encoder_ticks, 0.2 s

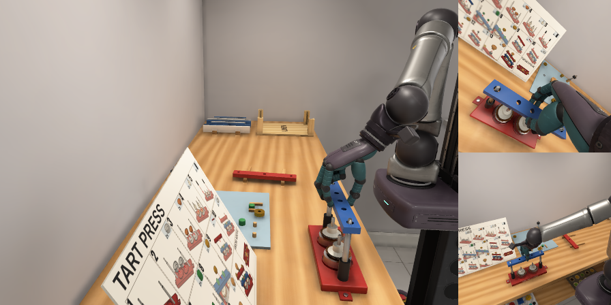R joints -64 11 -3 103 -41 52 84, 363 358 149, 0 2 -100, 100 -1 0, 27, tips 15 24 124, 24 66 126, 7 66 125, -10 43 56, -22 42 51. Torso joints 565. Base. Camera 540 1051 488, 8 -94 -32, -100 -9 0
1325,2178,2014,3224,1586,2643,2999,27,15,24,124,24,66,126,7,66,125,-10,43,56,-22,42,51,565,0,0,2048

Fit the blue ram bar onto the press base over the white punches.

1324,2185,2013,3231,1579,2632,3010,12,17,45,118,22,55,123,6,56,121,-11,42,56,-21,42,51,565,0,0,2048
